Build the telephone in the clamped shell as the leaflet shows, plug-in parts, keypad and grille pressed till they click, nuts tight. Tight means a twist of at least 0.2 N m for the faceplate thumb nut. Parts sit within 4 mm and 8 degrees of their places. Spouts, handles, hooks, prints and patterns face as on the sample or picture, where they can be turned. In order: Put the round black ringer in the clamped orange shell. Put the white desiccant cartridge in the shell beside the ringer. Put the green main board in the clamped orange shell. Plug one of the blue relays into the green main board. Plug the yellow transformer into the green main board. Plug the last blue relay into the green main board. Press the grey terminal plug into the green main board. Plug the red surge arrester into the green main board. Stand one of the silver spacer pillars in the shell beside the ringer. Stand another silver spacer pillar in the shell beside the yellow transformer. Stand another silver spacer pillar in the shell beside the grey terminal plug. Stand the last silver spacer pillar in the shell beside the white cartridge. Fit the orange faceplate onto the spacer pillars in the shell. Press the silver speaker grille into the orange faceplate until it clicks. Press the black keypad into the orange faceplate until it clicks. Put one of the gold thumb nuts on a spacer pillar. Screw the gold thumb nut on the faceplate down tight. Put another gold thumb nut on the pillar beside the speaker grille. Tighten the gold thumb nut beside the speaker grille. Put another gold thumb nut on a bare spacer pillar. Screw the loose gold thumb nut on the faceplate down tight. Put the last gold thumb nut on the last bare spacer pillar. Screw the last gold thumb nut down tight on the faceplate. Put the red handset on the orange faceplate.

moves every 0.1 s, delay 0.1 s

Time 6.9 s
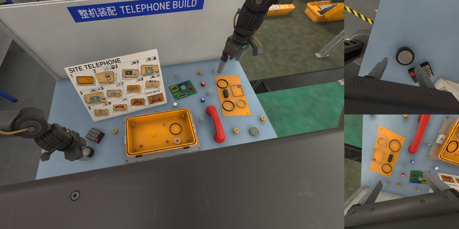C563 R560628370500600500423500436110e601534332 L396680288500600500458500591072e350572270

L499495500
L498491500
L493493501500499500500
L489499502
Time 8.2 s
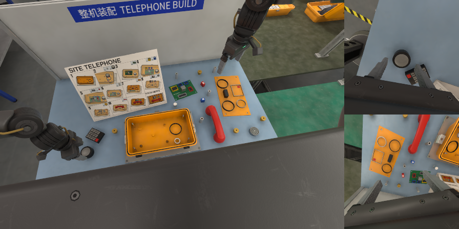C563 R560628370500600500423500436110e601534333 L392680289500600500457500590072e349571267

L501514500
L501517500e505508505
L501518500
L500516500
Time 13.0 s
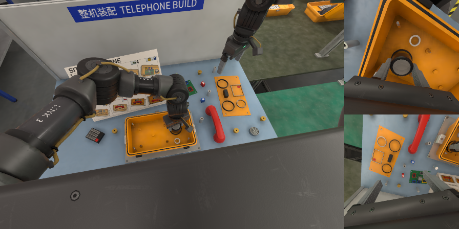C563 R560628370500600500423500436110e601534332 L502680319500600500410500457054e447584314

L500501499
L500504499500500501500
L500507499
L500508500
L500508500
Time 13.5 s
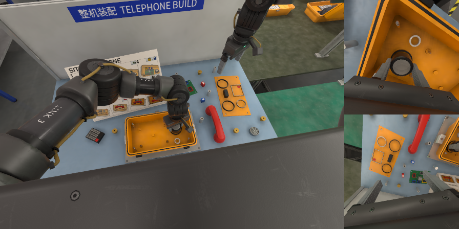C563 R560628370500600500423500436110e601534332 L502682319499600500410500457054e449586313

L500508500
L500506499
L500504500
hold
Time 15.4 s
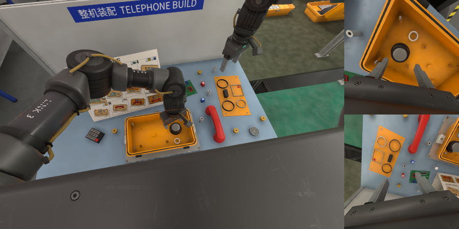C563 R560628370500600500423500436057e601534333 L494671322500600501420500440070e437576318

R484509496 L443492518499460500500e447486502
R471519493 L443495515500461500500e448492498
R459527489 L444496512500460500500
R448534487 L443495509500460500500
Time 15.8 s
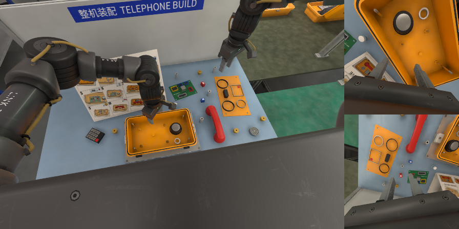C563 R555632369500600500423500436036e598536334 L475668328500600500455500411070e421573318

R441537485 L442495506500460500500
R439540484e449528516 L442496502500460500500e450490487
R438540484e446528513 L442496500500460500500e452487485
R441540485e445531509 L443495497499461500500e452490481
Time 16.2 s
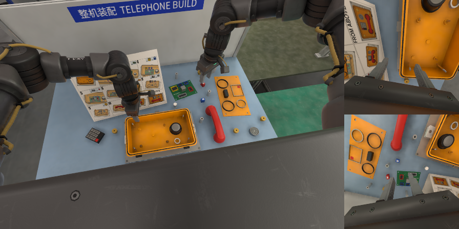C563 R533646363500600500423500436036e582546341 L453666331500600500507500400070e401572314

R442542485e445535504 L443495494499461500500e451497476
R448545486e447537500 L446496492500463500500e454498474
R455546488 L449497490500466501500
R469543492 L458497490500471500500
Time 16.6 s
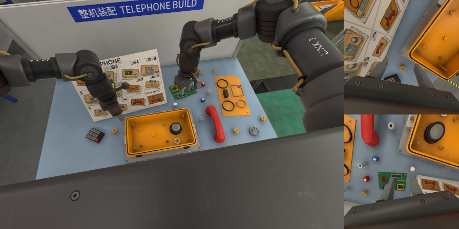C563 R511662358500600500423500436036e560559343 L431664329500600500556500417070e382569305

R481539495 L466497491500476500500
R492529499 L477498493500484500500
R498520500 L485498496500489501500
R500509501 L493499498
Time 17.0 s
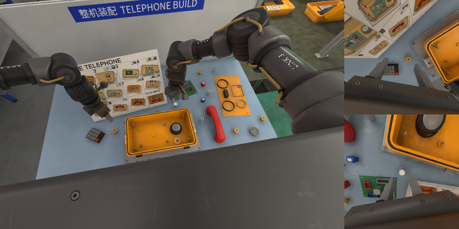C563 R502678356500600500423500436036e549572340 L417663326500600500581500441070e370569296

hold
hold
hold
R500503499
R500507499
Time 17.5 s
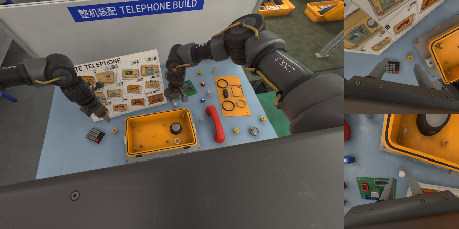C563 R502680356500600500423500436036e549573340 L415663325500600500582500443070e370569296

R501513499501499500500
R501517499
R500519499
R500516499
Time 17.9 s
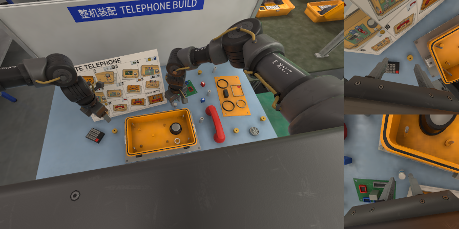C563 R502684355500600501424500435036e548576339 L415663325500600500582500443070e370568296

R500511500
R500507500
R500504501
hold
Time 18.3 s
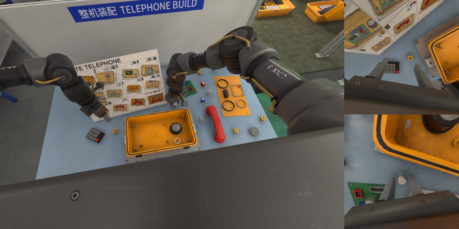C563 R502689355500600501424500435036e546580338 L415663325500600500582500443070e370568296

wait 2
R500499500500500500473
Re497497501
hold
R500500499
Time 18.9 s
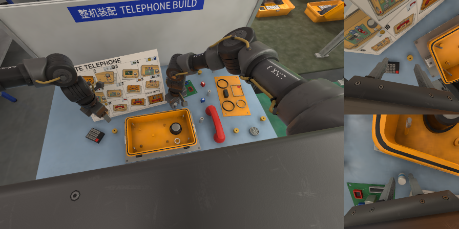C563 R502689355500600501424500435027e546580338 L415663325500600500582500443070e370568296

hold
hold
hold
hold
R500492499
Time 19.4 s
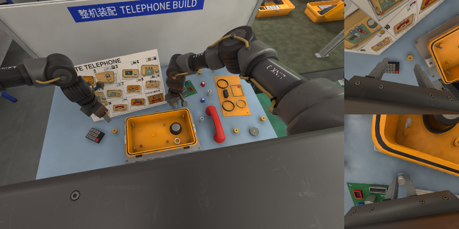C563 R502689355500600501424500435018e546580338 L415663325500600500582500443070e370569296

R500481498
R500463495500498500500
R501451488500494500500e514462511
R501444475500486499500
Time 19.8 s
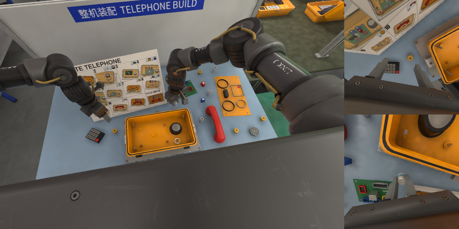C563 R502680354500600501425500434018e548575339 L415663325500600500582500443070e370569296

R502446459499477499500
R502459443499468499500
R503474433499462499500e498478502
R504491426499459499500e485492499
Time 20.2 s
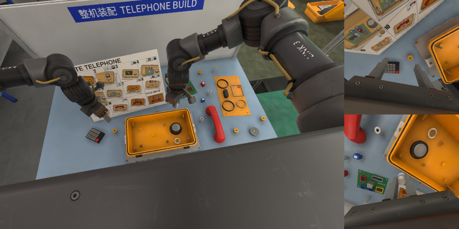C563 R503661334500600501456501410018e553558343 L415663325500600500582500443070e370569296

R504503425498458499500e477504497
R503518431498461499500e471519494
R502529442499467500500
R501536460499478500500
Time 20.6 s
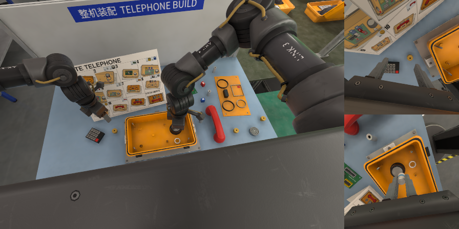C563 R504666308500600500506500400018e543563341 L415663326500600500582500443070e370568296

R501536477500488500500
R502529492500495500500
R501521497
R500512500
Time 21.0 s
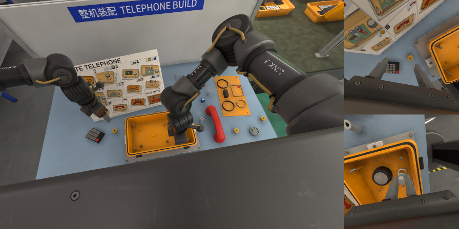C563 R504677302500600500517500402018e541573339 L415663325500600500582500443070e370569296

R500506500
hold
hold
R500500500
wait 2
R499501499
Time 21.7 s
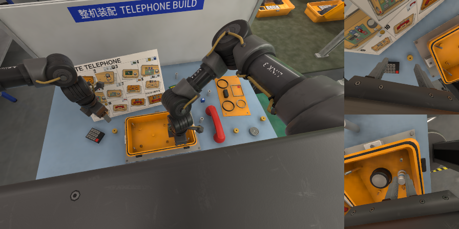C563 R504679302500600500517500402018e541576338 L415663325500600500582500443070e370569296

R499503499
R499506499
R499509499e503512497
R499509499e506514497
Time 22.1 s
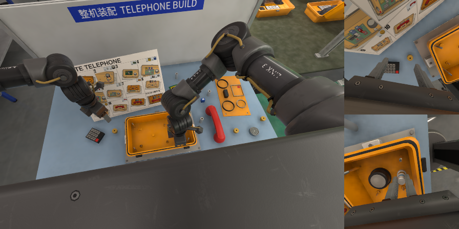C563 R504681302500600500517500402018e541577338 L415663325500600500582500443070e370569296

R500509500e507514497
R500506500
R500505500
R500502500
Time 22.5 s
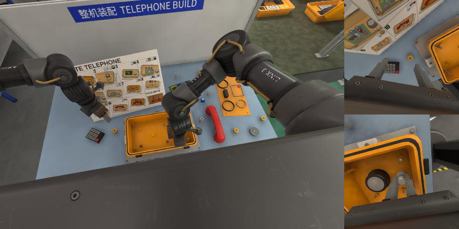C563 R503684302500600500517500402018e543582337 L415663325500600500582500443070e369569296

hold
hold
R500501500500500500516
hold
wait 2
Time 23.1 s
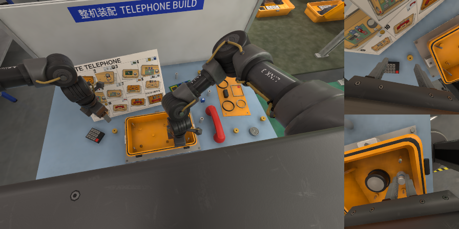C563 R503684302500600500517500402018e543582337 L415663325500600500582500443070e370569296

hold
hold
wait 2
R501491500
R501481501
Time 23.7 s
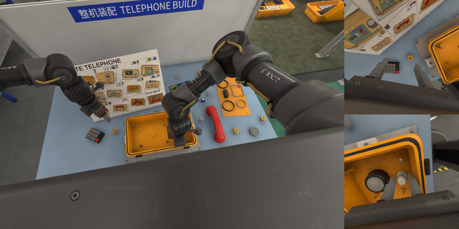C563 R503684302500600500517500402034e543582337 L415663325500600500582500443070e370569296

R505467505500496500500
R512461511500491500500
R528467527500480500500
R542481541500470500500
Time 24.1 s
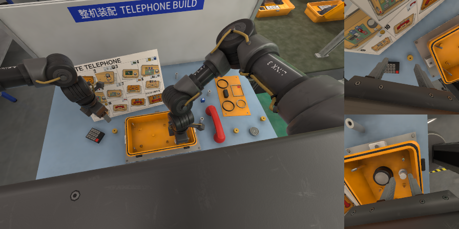C563 R507672305500600500525500403034e549570341 L416663326500600500582500443070e370569296

R551492550500464500500e565473507
R553497553500462501500e571482500
R553499553500461500500e570487495
R552500552500462500500e565492490
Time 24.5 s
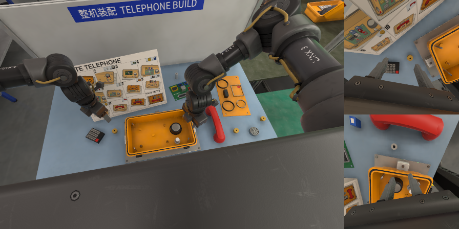C563 R523669321500600500561500421034e568563342 L415663325500600500582500443070e369569296

R552499552501462500500e557494487
R552499553501462500500e550494486
R549499550501463500500e541497486
R547499547500465500500e531496488
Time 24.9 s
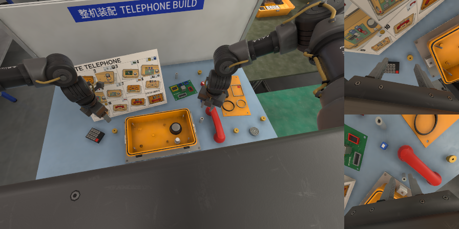C563 R545668344500600500594500466034e595560337 L415663325500600500582500443070e369568296

R540499539500470500500e523498490
R531499532501476500500e515501493
R521500522501483500500e510503495
R515500514501489499500
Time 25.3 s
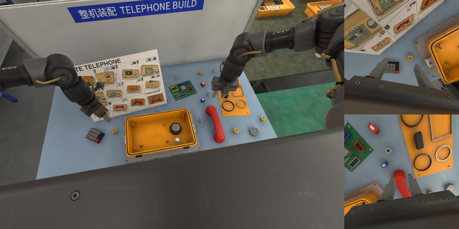C563 R560668359499600500600501502034e602561333 L415663325500600500582500443070e369569296

R507499507500494500500
hold
hold
hold
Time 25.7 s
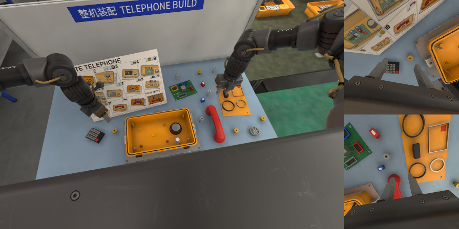C563 R563668361499600500600501510034e602560333 L415663325500600500582500443070e370568296

hold
B500500501
B503500510
B508500526
R498500501 B513501545
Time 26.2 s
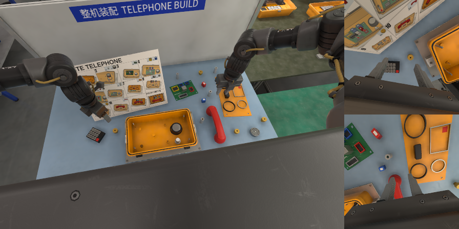C563 R562668362499600500600501510034e601560334 L415663326499600500582501443070e369569297

R496500502500500499500 L497502501 B516501558
L496502501 B518501564
B519501563
B517501556
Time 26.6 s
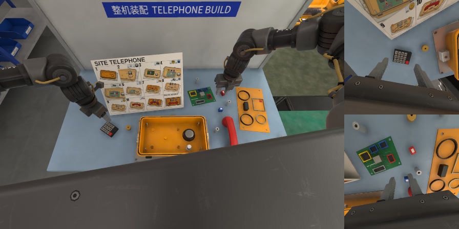C564 R563668361500600500600500510034e605560329 L415663325500600500582500443070e372568297

B512501544
B507500528
R502500499
R503500498 L502499499500500500500
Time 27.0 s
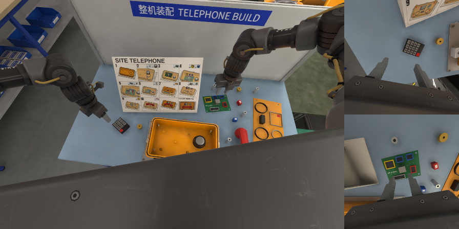C563 R563668361500600500600500510034e602560333 L415663325500600500582500443070e370568295

hold
hold
L500500501
hold
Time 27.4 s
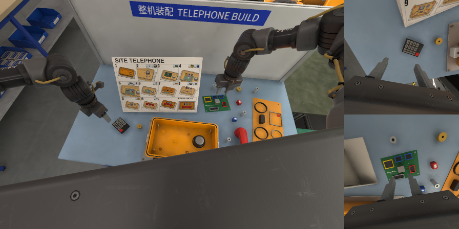C563 R563668361500600500600500510034e602560333 L415663325500600500582500443070e369569296

hold
hold
hold
R501505500500500500508
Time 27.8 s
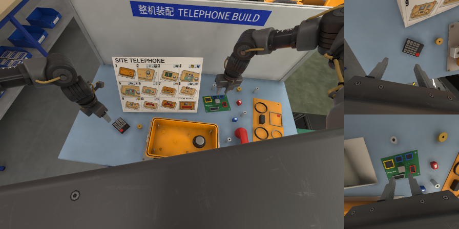C563 R563668361500600500600500510034e602560333 L415663326500600500582500443070e370569296

R500511500
R500522500
R500529501
R501528500
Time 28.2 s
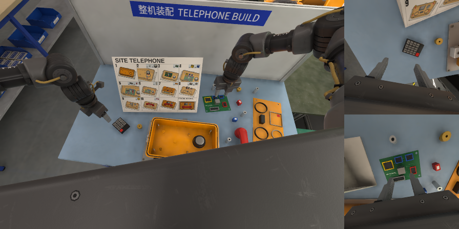C563 R563675361500600500600500510042e600565334 L416663326500600500582500443070e370569296

R500519500
R500509500
hold
R500500500
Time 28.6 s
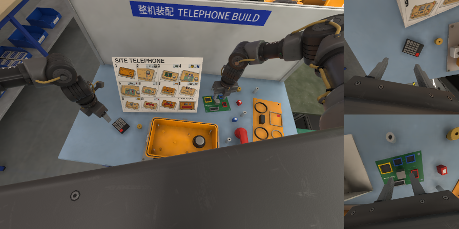C563 R563681361500600500600500510042e599569334 L415663326500600500582500443070e370568296

hold
hold
R499503499
R499507498
R499513498
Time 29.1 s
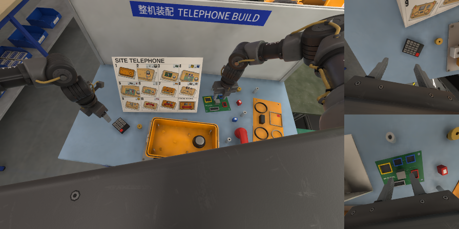C563 R563681361500600500600500510042e599569333 L415663326500600500582500443070e369568296

R499517498
R499518499
R499516500
R500512500
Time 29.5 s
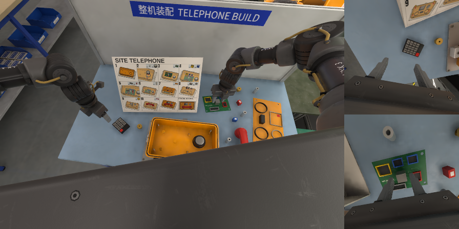C563 R562688361500600500600500510042e597573333 L415663326500600500582500443070e370568296

R501507500
R501503500
R500501500
hold
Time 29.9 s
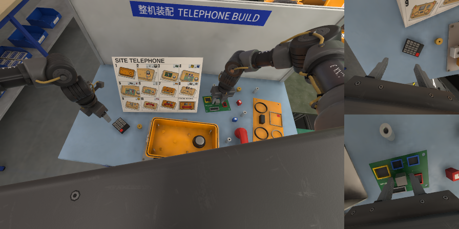C563 R562690361500600500600500510042e595576333 L415663326500600500582500443070e370568296

hold
hold
R500499500500500500472
hold
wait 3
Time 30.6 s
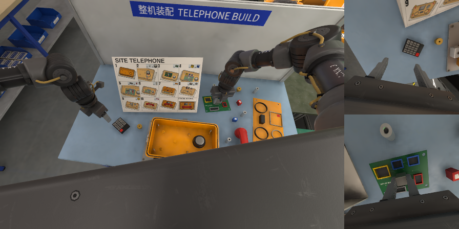C563 R562690361500600500600500510025e595576333 L415663326500600500582500443070e370568296

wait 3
R500493499
R499483498
R499469492
R498460481500501500500e519471498
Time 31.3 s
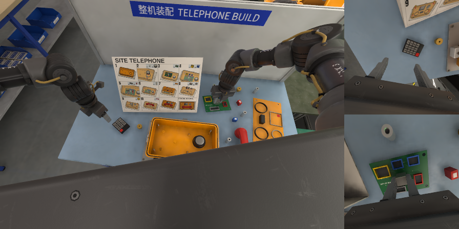C563 R562686360500600500600500510025e598572333 L415663325500600500582500443070e370568296

R495456466500502500500e523470495
R491459452500503500500e523473493
R486467442499504500500
R481475438499505500500
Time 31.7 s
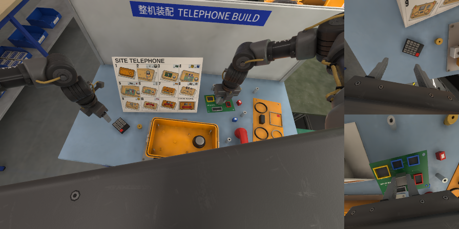C563 R560670347500600501600500507025e606562331 L415663326500600500582500443070e370569296

R474484438499505500500
R466490440499505500500
R458495444499505500500e454510520
R452498449499505500500
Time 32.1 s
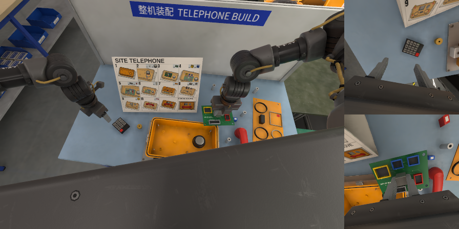C563 R549664323500600501600500500025e598564335 L415663326500600500582500443070e369569296

R447500457499505499500
R441500463499505499500
R437502471500505500500
R436504477500505500500e417510502
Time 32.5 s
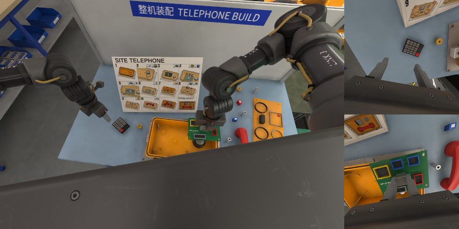C563 R531664309500600500600500495025e576568341 L415663326500600500582500443070e369568296

R439510484500504500500e428511496
R446515491500503500500e444514492
R461522495500503501500e465520490
R475525498
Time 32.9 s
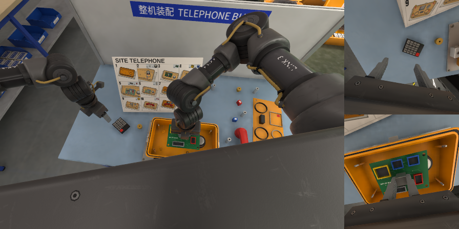C563 R506669302501600500599499489025e545575339 L416663326500600500582500443070e370569296

R489523500
R496517501
R500511500
R500506500
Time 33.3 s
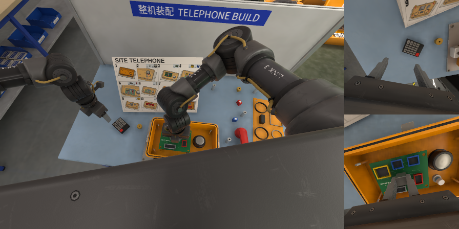C563 R501677301500600500599500488025e543581337 L415663326500600500582500443070e369568296

hold
hold
hold
R501501500
R501504501
